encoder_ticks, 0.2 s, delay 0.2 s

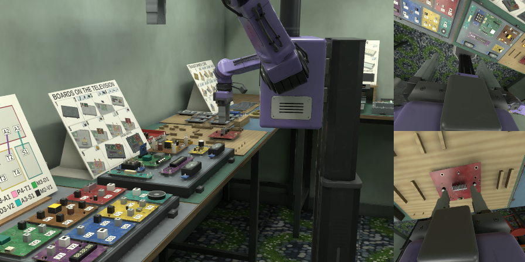R joints 78 119 85 117 -66 -89 36, 276 -554 883, 0 0 -100, -21 -98 0, 53. L joints 153 41 66 92 10 -139 102, 407 195 1287, 0 0 -100, 0 -100 0, 94. Torso joints 748. Base. Camera 133 1513 1275, 12 -97 -21, -99 -13 1
2939,3403,3018,3381,1301,1041,2460,53,3790,2515,2795,3099,2161,463,3213,94,748,0,0,2048

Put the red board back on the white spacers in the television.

2939,3397,2998,3377,1280,1065,2454,53,3790,2515,2795,3099,2161,463,3213,94,748,0,0,2048
